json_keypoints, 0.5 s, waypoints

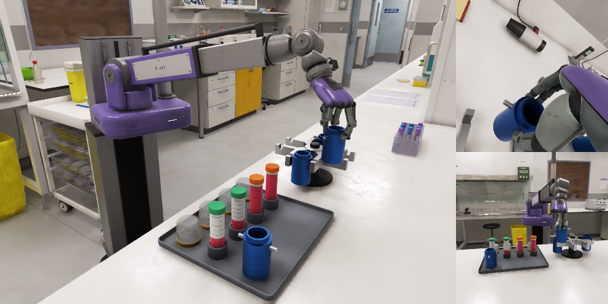R 774 280 193, 0 -1 -100, 100 -3 0, 46, tips 16 16 122, 24 77 123, 7 77 123, -8 29 64, -17 31 56. Base. Camera 1284 -375 454, -78 51 -37, 55 84 0
{"arm": {"points": [774.5, 280.7, 313.1, 741.6, 280.7, 193.1, 807.3, 278.7, 193.1], "thumb": [15.8, 16.1, 121.9], "index": [24.4, 76.6, 123.0], "middle": [6.8, 77.1, 123.1], "ring": [-7.6, 29.1, 64.3], "little": [-16.7, 31.3, 56.4]}, "base": [0.0, 0.0, 0.000]}

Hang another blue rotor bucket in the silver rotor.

{"arm": {"points": [743.4, 370.7, 314.2, 719.5, 361.8, 194.2, 767.6, 379.5, 194.2], "thumb": [17.7, 43.3, 114.0], "index": [22.2, 64.7, 120.8], "middle": [6.2, 59.8, 118.1], "ring": [-7.9, 28.8, 63.5], "little": [-16.6, 30.6, 57.9]}}
